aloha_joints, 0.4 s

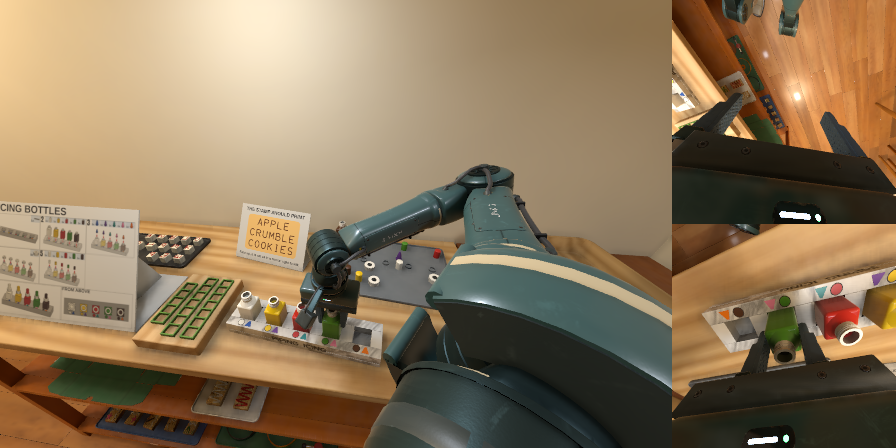R joints 102 76 -118 137 -105 80 -56, 309 -297 75, 5 -10 -99, 88 48 0, 39. L joints 114 48 -86 126 -63 98 -99, 316 156 280, 0 0 -100, 0 100 0, 110. Torso joints 389. Base. Head -48 31. Camera 90 -67 519, 57 -63 -52, -74 -67 0
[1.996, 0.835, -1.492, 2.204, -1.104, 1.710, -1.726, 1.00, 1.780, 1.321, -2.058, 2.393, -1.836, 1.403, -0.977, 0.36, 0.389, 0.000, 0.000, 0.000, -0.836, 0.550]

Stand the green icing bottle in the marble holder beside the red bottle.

[1.996, 0.835, -1.493, 2.204, -1.104, 1.710, -1.727, 1.00, 1.751, 1.309, -2.070, 2.382, -1.869, 1.377, -0.967, 0.27, 0.389, 0.000, 0.000, 0.000, -0.836, 0.550]
